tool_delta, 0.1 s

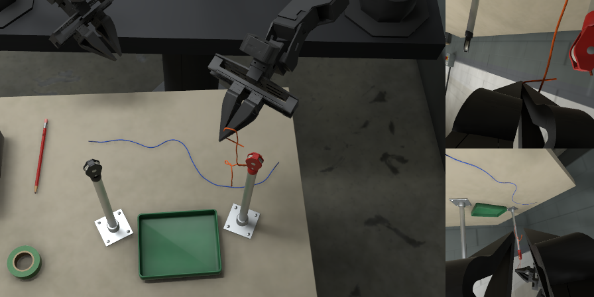R -170 994 703, 68 48 -55, 61 5 79, 14. L 37 830 440, -52 27 -81, 84 -2 -54, 0. Camera 1178, 4 89 45, 100 -4 0

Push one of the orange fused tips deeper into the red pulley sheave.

R500500500 L501498499499501503500
